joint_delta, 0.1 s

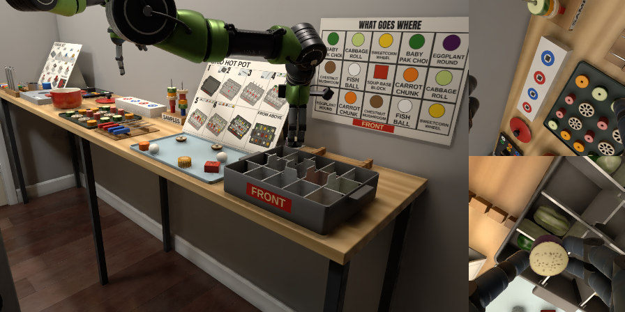R joints 36 7 79 37 -69 111, 492 -441 111, 1 0 -100, -91 -42 -1, 31, tips 0 -24 145, 12 24 147, -12 24 147. L joints 5 30 70 -4 -108 -1, 706 293 252, 53 10 -84, -84 -5 -54, 126, tips 0 75 145, 12 -74 147, -12 -74 147. Torso joints 816. Base. Camera -323 -709 369, 83 44 -35, 48 -88 1

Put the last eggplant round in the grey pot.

R571528465485537537485t500505499i500495499m500495499 B500500500
